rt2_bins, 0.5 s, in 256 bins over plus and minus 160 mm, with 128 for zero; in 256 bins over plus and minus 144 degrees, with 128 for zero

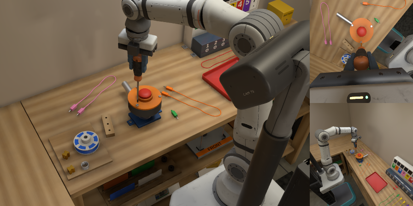R 482 118 1137, 1 0 -100, -79 -61 0, 31. Base. Camera -334 593 1920, 59 -39 -71, -53 -84 2

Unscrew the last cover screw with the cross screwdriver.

0 115 116 132 128 128 76 204 128 128 128
